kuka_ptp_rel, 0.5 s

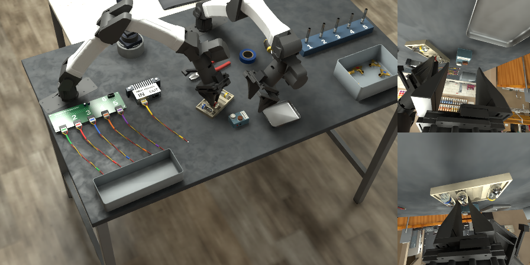R joints 52 36 83 33 111 33, 399 72 23, 56 13 -82, -24 97 -1, 18. L joints 8 54 41 88 49 -95, 518 159 66, -13 -64 -76, 98 -20 0, 62. Camera 1328 -773 1467, -47 40 -79, 62 79 3

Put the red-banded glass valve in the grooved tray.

R: PTP_REL {A1 0.01, A2 0.00, A3 -0.02, A4 0.06, A5 0.21, A6 0.02}
R: GRIP(32.7)
L: PTP_REL {A1 -0.08, A2 0.08, A3 -0.46, A4 0.36, A5 0.00, A6 -0.09}
